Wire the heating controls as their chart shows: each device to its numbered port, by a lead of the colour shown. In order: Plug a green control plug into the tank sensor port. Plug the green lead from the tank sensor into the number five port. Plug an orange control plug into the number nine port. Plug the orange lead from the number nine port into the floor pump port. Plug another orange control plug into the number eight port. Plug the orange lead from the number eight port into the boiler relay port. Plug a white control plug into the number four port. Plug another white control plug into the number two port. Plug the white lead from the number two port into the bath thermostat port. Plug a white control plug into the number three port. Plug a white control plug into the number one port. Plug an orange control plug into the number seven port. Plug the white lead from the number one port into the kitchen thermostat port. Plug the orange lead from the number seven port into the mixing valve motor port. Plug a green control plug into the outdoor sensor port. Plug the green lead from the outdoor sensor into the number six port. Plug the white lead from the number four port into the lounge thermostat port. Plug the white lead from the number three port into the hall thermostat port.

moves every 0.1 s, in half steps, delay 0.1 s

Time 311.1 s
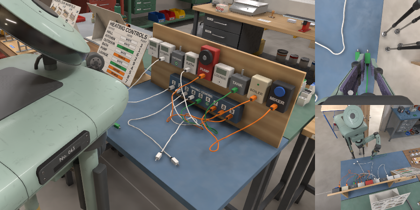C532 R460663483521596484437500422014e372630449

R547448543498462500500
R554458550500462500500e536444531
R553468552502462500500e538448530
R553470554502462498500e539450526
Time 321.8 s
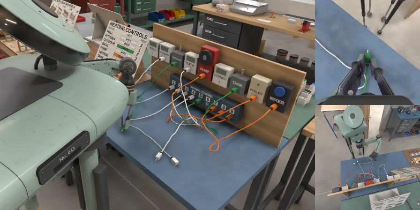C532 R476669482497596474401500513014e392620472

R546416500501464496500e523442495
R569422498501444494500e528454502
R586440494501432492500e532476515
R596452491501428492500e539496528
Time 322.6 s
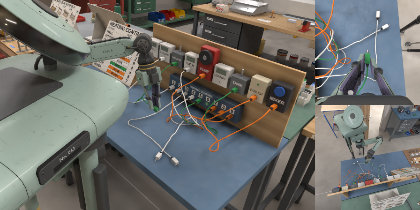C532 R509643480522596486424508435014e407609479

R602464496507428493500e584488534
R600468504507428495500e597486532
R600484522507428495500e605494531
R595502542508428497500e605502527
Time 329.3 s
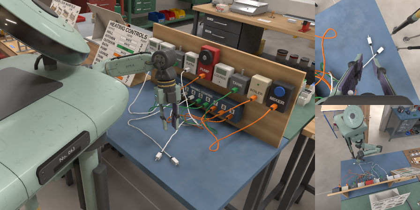C532 R521649451513597478404507473026e437627496

R472542468499572508500e522500503
R479542477501566508500e520492503
R488538486501558506500e517472496
R495534493500538502500e505480497
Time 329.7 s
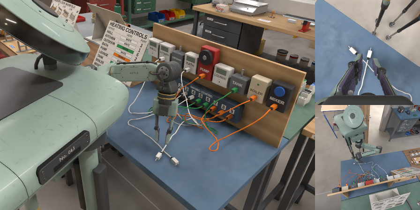C532 R515658444495597476403501525026e441627497

R498526500500514500500
R498520502
R500514500
R500508500
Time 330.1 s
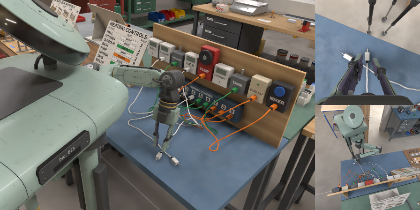C532 R514664444490597477409500541026e442625496

R500504500
hold
hold
hold
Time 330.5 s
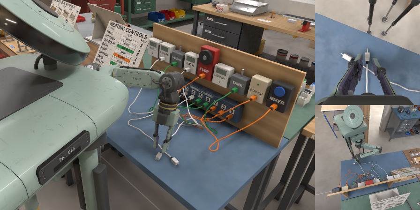C532 R514666444490597477409500541026e442626497

R500502498
R499504496
R497508492500502502500
R495512489498504502500
R497518492
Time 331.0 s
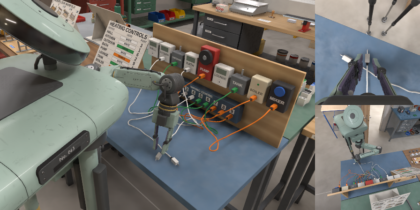C532 R514667442489597477409499542026e442626497

R499522496
R498524498
R500522500e494506501
R501514504
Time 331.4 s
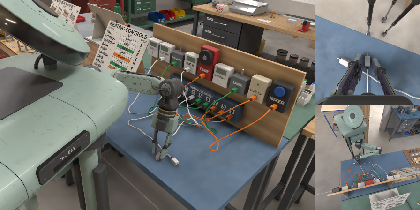C532 R514672441489597476410500543026e442629497

R503506508
R506502513
R508500515
R507502511
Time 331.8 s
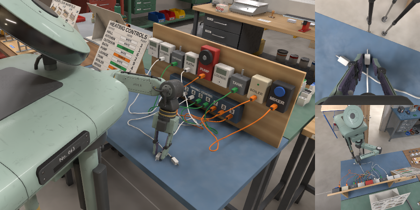C532 R515673443489597476409500543026e442630497

R503502506
hold
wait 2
R502502502500500500474
hold
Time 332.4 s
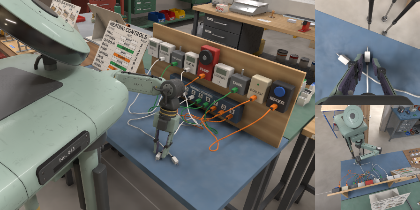C532 R515673444489597476410500543026e442631497

R500502500
hold
hold
R500500500
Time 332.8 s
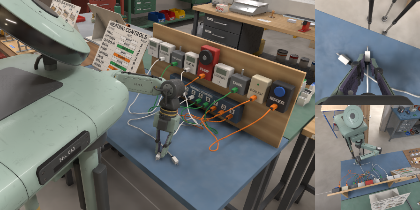C532 R515673445489596476410500543015e442631497

hold
hold
hold
hold
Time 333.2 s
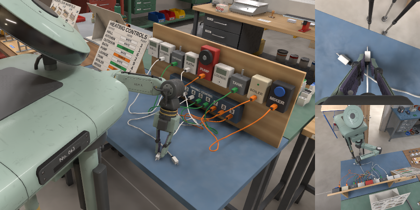C532 R515673445489596476410500543014e442631497

R502486500
R502468502500498500500
R505438507502486500500e495460493
R511414510500472500500e492442487
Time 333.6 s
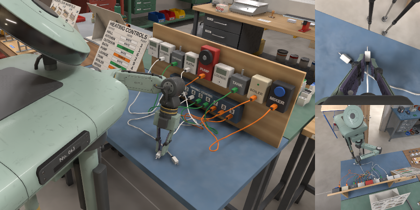C532 R516670445489597476409500542014e442629497

R518408517500452500500e482434481
R525418524500434500500e475436478
R530428530498424500500e473438474
R533438535498424500500e479446475
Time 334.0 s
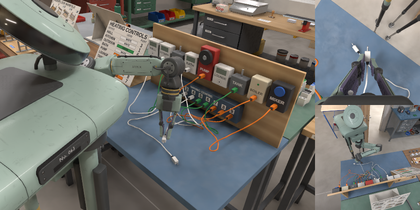C532 R519652448497597475401500510014e439616494

R535442537500424500500e490470486
R537442538500424498500e503486494
R537444538500426498500e508490497
R537444538500426500500e515486496
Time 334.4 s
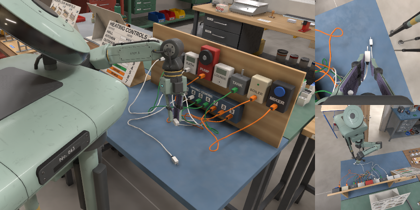C532 R527639456512596476411500455014e436609490

R539444540500424500500e521484497
R541448542500424500500e521476493
R544458549502424498500e525476491
R549470553502424498500e531482494
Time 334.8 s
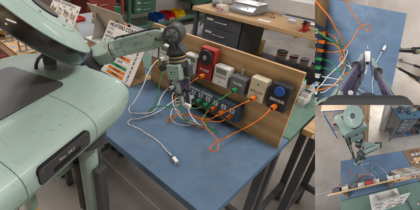C532 R535627465522596485447499415014e440605489

R553484556500426498500e540492500
R554492558500424498500e548498503
R552498558502424498500e549496499
R552500558502424500500e553494495
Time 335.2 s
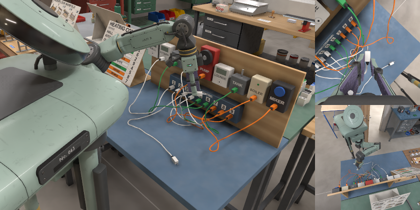C532 R546622477527596499501499400014e449602489

R552500558502424500500e559492494
R553504556502428498500e556484488
R549508551502440498500e552488487
R542510546502456498500e555510498
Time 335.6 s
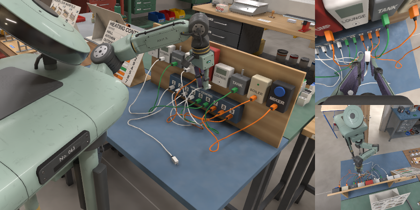C532 R557622489522596514553500415014e461600487

R533512535502476500500e542518502
R525514524
R516510514
R511506510
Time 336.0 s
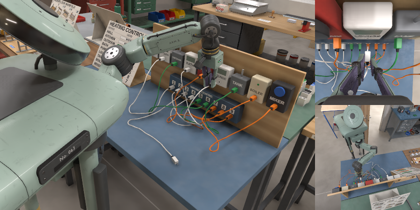C532 R564624497519596519570500429014e470602487

R507504507
hold
R500502502
hold
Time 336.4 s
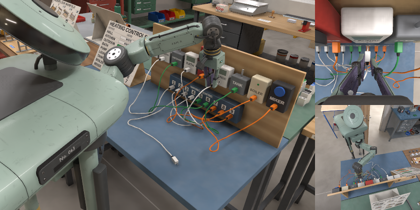C532 R566625498519596519570500428014e471603487

hold
hold
R502500500500498500500
R504498503
R505498505498498502500
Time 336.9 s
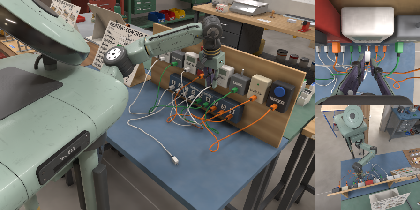C532 R566625499519596519570500429014e471603487

R507498507498496502500
R509498509
R510498512
R512500512
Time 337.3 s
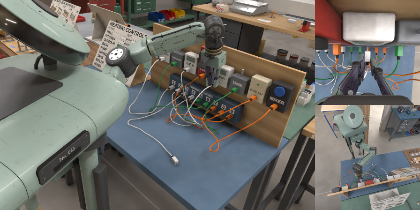C532 R567625500518597518571500430014e474603486

R512500514500500500500
R514500514
R514502514
R512502514
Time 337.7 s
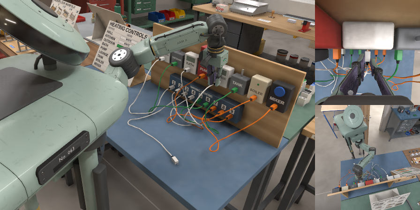C532 R569625502517597517571500430014e477603485

R509502511
R505502507
R503502505
R500502502
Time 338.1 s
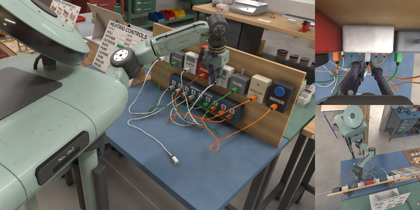C532 R570625503517597517571500430014e478603485

R498502500
R498500500
R498500500
hold
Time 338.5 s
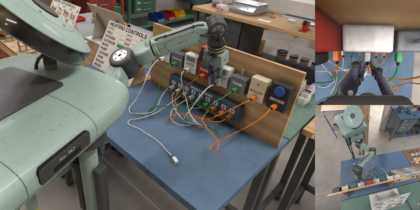C532 R570625503518597518571500430014e477603486

hold
R498500500500500500514
R498500500500500500512
hold
hold
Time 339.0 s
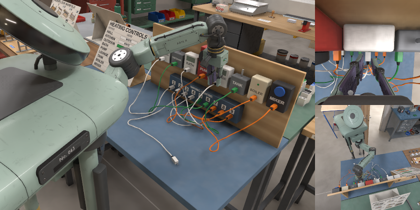C532 R570625503518597518571500430024e476604486

hold
hold
R498498498
R497496495
R488488488500502500500
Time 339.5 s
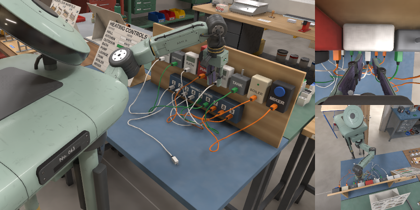C532 R569625502518597518571500430026e477603486

R475474476500504500500e478482497
R463468461500518500500e464482501
R453474443500538502500e454496510
R447494428498554502500e447514519
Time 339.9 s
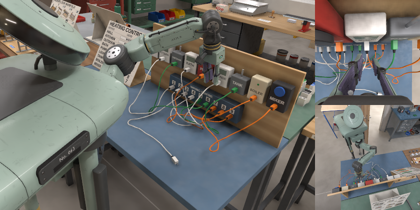C532 R564620496520597517564500423026e472601486

R447516418498562502500e446530525
R448530412500566500500e452542528
R446536408500570500500e460550527
R444538407498570502500e470554524
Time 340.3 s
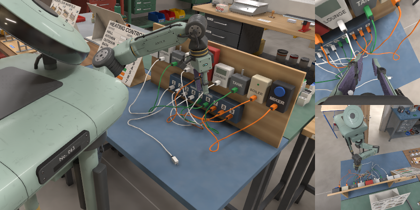C532 R552623478526596507524501403026e460606490

R446542410497568504500e468538516
R447550414497566504500e466530511
R451562420498566502500e476544515
R452574425498568502500e475550517
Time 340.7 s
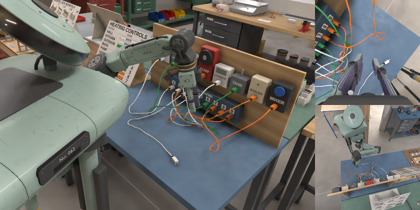C532 R541633459525597495475501403026e453614494

R455578433498568502500e476546513
R456580437498568502500e490558513
R458582440498568502500e504574515
R466574451498562502500e514574512
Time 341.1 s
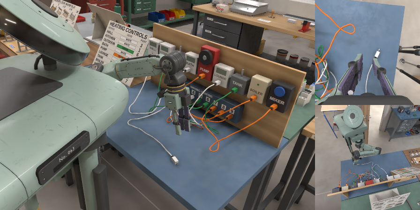C532 R531649445519597483432501427026e448625497

R478562469498554502500e515564508
R488548484498538502500
R497536494500518500500
R500524498
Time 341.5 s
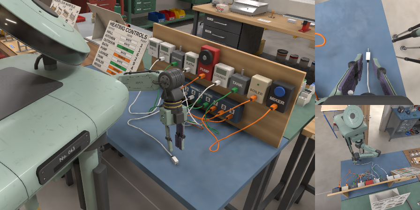C532 R527662439512597477411500454026e451639499

R500518500
R500512502
hold
R500502500
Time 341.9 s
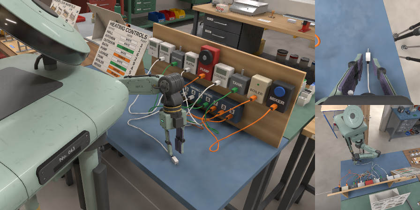C532 R527665439512597477411500455026e451642499

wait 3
R500504500
R500508500500502500500
R498514500
R498520500
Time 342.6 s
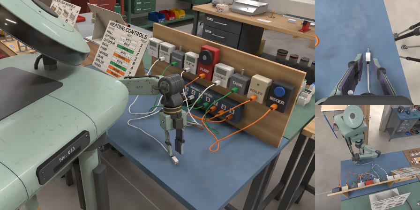C532 R527666439512597477411500455026e451643499

R498524500
R500524500
R500520500
R500514500
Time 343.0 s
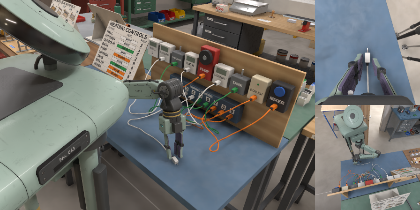C532 R527671439512597477411500455026e450646499

R500508500
hold
hold
R500500500500500502474
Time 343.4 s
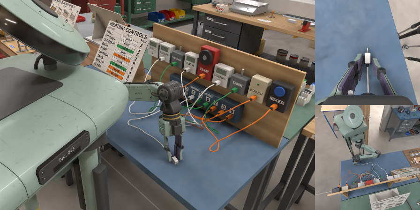C532 R527673439512597477411500455026e449647499

hold
R500502500
hold
hold
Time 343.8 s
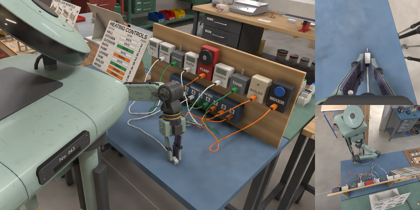C532 R527673439511597477411500455015e450647499

hold
hold
hold
hold
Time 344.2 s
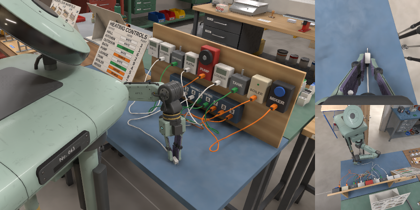C532 R527673439511597477411500455014e450647499

hold
R498488502e498484500
R497472506
R494444513501496496500
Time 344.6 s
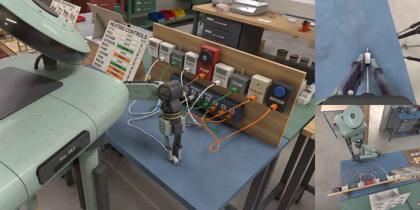C532 R527671439511597477411500455014e449646499

R489422523503490494500
R476416541505480493500e450448495
R464428556506470489500e403438484
R454444566508464485500e384454476
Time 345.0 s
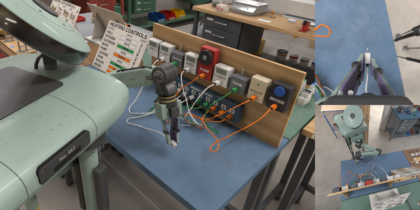C532 R523656446518596481416505446014e444638498

R448456571510466487500e395482473
R447462577510466487500
R446462579512464488500e408502467
R447462577512464490500e400474452
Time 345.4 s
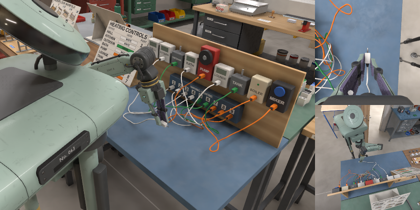C532 R512646461532595494434518427014e421633493

R445462577514464490500e405468444
R445462577513464492500e422482451
R445462579511464491500
R444460583511462493500e447492460
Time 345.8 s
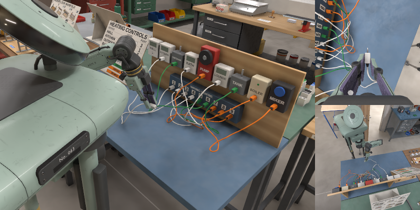C532 R500638478538592512457529415014e402629482

R442460585511462493500e441468443
R447464590509462495500e451460447
R454468599506462497500e470472466
R463474604505462497500e492482487
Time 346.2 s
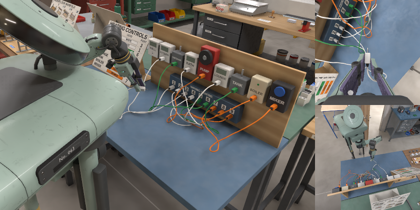C532 R488630497536589528483536408014e391624472

R469478605503462496500e503482496
R471478605503462496500e508476499
R471478607501460496500
R471478605498460498500
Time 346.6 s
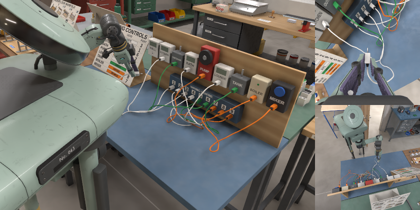C532 R481625519529588538510536407014e391620470

R473480603496462499500
R477480604496462499500e540462518
R485484605496460499500
R508490602494460499500
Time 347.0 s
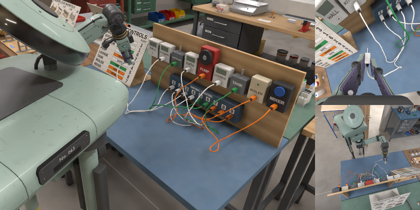C532 R475620542519589541537532413014e397613474

R533500596494462501500
R558508591494462503500
R568514580494464503500
R566516566494472503500
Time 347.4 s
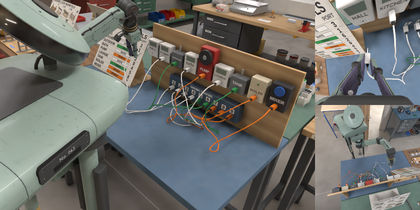C532 R482621562507592538560527424014e416608483

R552516548495482503500
R538514534
R529512522
R522512515500500500500
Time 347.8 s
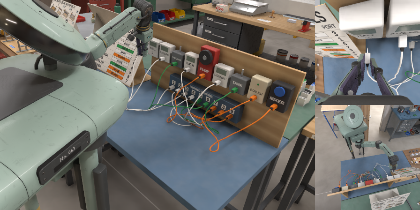C532 R491624572501593536568526431014e435607489

R515508510
R509504505
R506500503
R504500501
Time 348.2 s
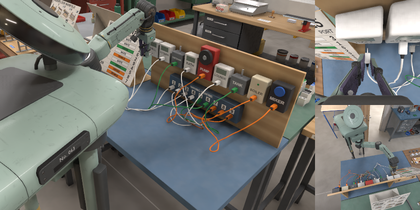C532 R494625574501593536568526431014e440607490

hold
hold
hold
R502500502
R505500505
